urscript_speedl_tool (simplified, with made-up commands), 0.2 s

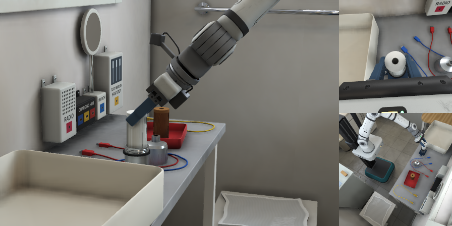R -63 274 1150, -68 71 18, 25 0 97, 41. Camera 429, 0 23 97, 100 -2 0

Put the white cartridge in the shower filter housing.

speedl(in_tool([-0.080, 0.000, 0.082, 0.00, 0.00, 0.00]), a=5)
rq_move(168)
